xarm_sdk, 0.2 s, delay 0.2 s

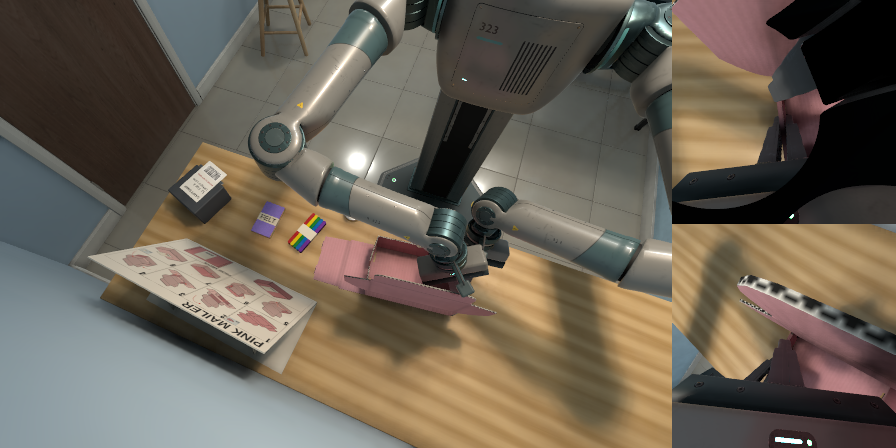R 558 87 937, 13 40 -91, 45 -84 -31, 0. L 517 88 875, 42 6 -90, 11 -99 -2, 8. Base. Camera 794 -88 1753, -35 -18 -92, -37 93 -5
right.set_servo_cartesian([557.6, 86.6, 936.9, -161.1, -16.8, 22.4])
right.set_gripper_position(0)
left.set_servo_cartesian([517.2, 87.6, 875.2, -179.0, -25.3, 5.9])
left.set_gripper_position(56)
base.move(0.0, 0.0, 0.0)

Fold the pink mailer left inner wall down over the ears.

right.set_servo_cartesian([557.6, 87.9, 935.5, -160.5, -17.2, 22.3])
left.set_servo_cartesian([517.8, 88.3, 871.6, -177.7, -24.9, 5.1])
left.set_gripper_position(27)
base.move(0.1, 0.1, 0.0)
